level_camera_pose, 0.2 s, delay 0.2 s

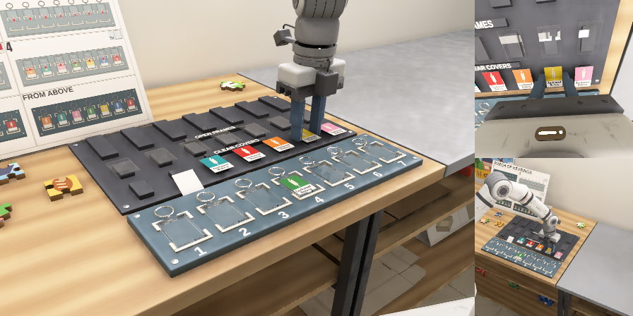R 127 306 678, 0 100 0, 81 0 58, 34. Camera 317, 1 47 88, 100 -2 0
R532577420500600500581500558034

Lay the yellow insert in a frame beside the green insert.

R532573418500600500581500558033
